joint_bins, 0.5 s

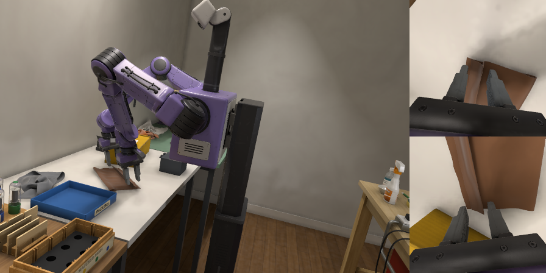R joints 119 4 24 93 -26 -59 103, 473 -158 40, -17 -17 -97, 67 70 -24, 35. L joints 118 4 42 117 -51 -34 45, 313 -9 40, -17 -18 -97, 67 71 -24, 35. Torso joints 765. Base. Camera -146 1205 554, 15 -96 -22, -97 -19 17

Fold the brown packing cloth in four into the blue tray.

144 141 138 156 101 141 100 107 126 139 141 117 135 92 85 106 128 128 128 128
